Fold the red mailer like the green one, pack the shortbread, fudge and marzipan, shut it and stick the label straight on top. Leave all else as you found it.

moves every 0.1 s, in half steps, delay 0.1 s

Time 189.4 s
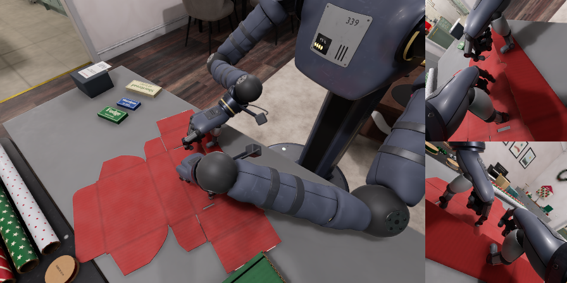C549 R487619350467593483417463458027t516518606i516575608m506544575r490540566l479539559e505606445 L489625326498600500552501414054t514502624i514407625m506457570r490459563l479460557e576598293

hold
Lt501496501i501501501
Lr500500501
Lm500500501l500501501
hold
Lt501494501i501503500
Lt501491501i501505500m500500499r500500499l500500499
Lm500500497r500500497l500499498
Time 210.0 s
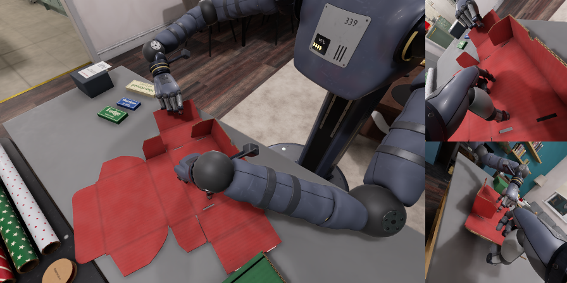C549 R469616386513594467536465414020t516518607i518563608m506543574r490540566l479539559e497572487 L488625326499600499551500414053t515500624i515406625m506457575r490460566l479461560e575598293

R496510498503498499500i501495500m500500501
R496510500i501495500
R496510500i501495500 Li501509501
R497510501500498500500i500495500
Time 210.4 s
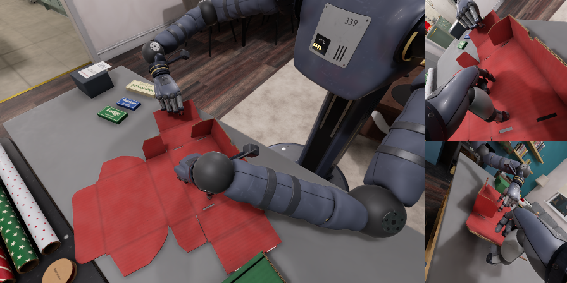C549 R469617387513594468537466414017t516518607i519557608m506543574r490540566l479539559e497572487 L488625326499600499551500414053t515500624i515406625m506457575r490460566l479461560e575598293

R497508501498498499500i500495500 Lt504487501
R496508498496500498500t501502499i500499499 Li501510501
R496508498495500497500t501508498i501495496m500500498r500500498l500500499
R496508500495500497500t501514496i502491493m500500497r500500497l500500497
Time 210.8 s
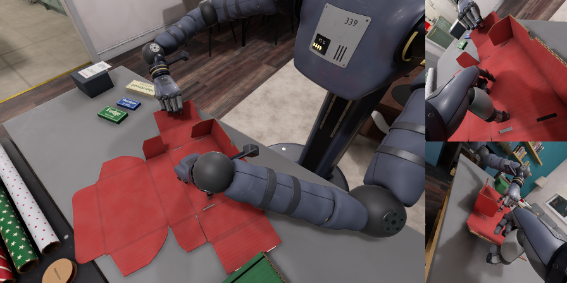C549 R469618387514593466537463415012t516521606i519553607m506543574r490540566l479539559e498573487 L488625326499600499551500414053t515500624i515406625m506457575r490460566l479461560e575598293

R497508501496500498500t501517495i503487491m500500497r500500497l501500497 Li500510501
R498508499496500498500t501512496i502491494m500500497r500500497l501501497
R496508498495500497500t502514495i502488494m500500497r500500497l501501498
R496508500495500497500t502514494i503486493m500500497r500500497l500500498
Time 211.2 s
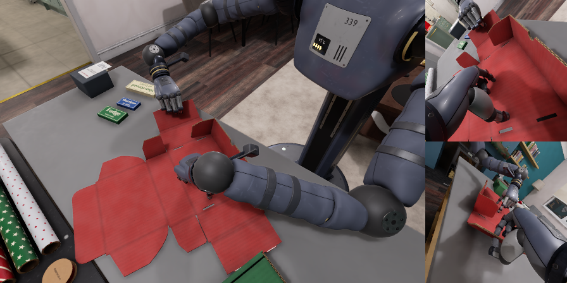C549 R469619387516591462537459417000t517532606i520548604m506543570r490540562l479540555e498574487 L488625326499600499551500414053t515500624i515406625m506457575r490460566l479461560e575598294

R496508500496500498500i503485491m500500497r500500497l500500498 Lt504486502
Ri504485489m500500497l500500498
R498494495504500500500t502512491m500500497r500501497l500501498
R500480491512500504500 Lt504486501
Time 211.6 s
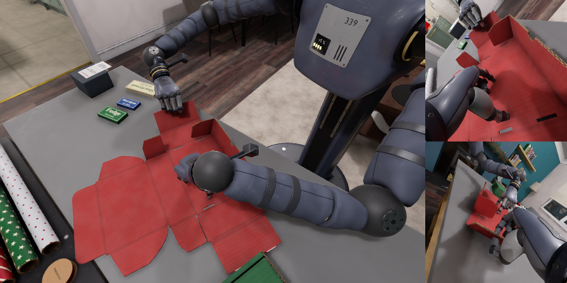C549 R469618387517591461537458417000t517533607i520548606m507544566r490540558l479540553e498574487 L488625326499600499551500414053t515500625i515407625m506457575r490460566l479461560e575598294

R500470487517502507500i504485488m500500497l500501498
R503468481522502510500 Li501510502
R506464476526500511500i504484487m500501498r500501499l500501499
R510462469530500512500
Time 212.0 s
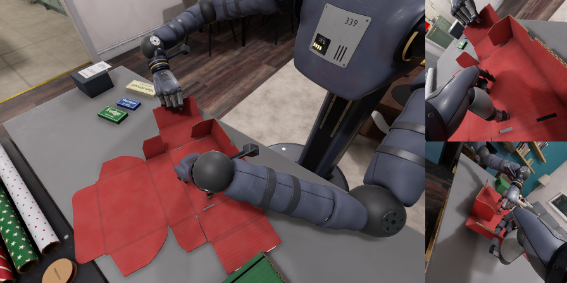C549 R470610384510596475539473412000t517533607i520548607m507544563r490541557l478541551e495569485 L488625326499600499551500414053t515499625i515406626m506457575r490460566l479461560e575598293

R512462465530502512500e460466444
R514464462529502513500i504484486r499502499 Lt504487501i500511501
R515470460527500512500
R515474460527500512500 Lt504488501
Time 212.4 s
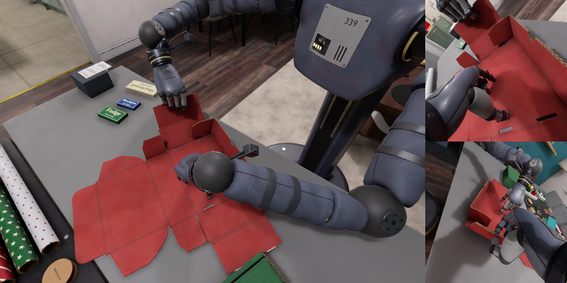C549 R474604377502600496541496409000t517534607i520548607m507545563r490543556l478542551e488562475 L488625326499600499551500414053t515499625i515406626m506457575r490460566l479461560e575598293

R511478467524502511500 Li500511500
R509482475516502509500
R504488484509500505500
R500484491i504483484
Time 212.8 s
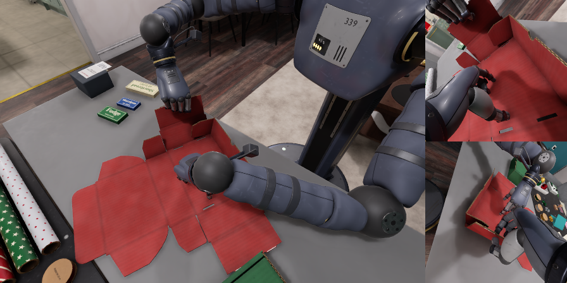C549 R476601372496600509540510409000t517534607i520548608m507545563r490543556l478542551e484559467 L488625326499600500551501414053t516500625i515407625m506457575r490460566l479461560e575598293

R497486496502500501500
hold
hold
R495494502498502499500 Lt503488500
